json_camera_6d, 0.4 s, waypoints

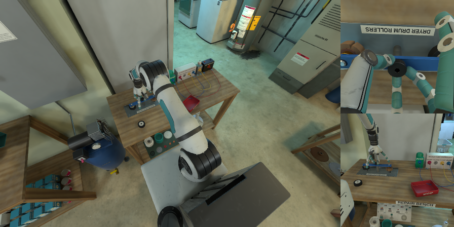R -235 -125 1061, 0 55 84, -92 -33 22, 24, tips 0 -20 146, 89 -29 145, 12 17 146, -13 16 146, -93 -30 143. Camera 1746, 0 -55 -83
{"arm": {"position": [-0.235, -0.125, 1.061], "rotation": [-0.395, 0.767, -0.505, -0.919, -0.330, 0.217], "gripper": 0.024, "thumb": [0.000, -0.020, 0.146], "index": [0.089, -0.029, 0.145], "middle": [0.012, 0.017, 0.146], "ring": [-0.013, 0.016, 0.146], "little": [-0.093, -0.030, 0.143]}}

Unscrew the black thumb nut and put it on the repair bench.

{"arm": {"position": [-0.236, -0.125, 1.060], "rotation": [0.438, 0.751, -0.495, -0.899, 0.365, -0.243], "gripper": 0.010, "thumb": [0.000, -0.003, 0.137], "index": [0.089, -0.029, 0.145], "middle": [0.004, 0.004, 0.138], "ring": [-0.002, 0.005, 0.138], "little": [-0.090, -0.030, 0.145]}}
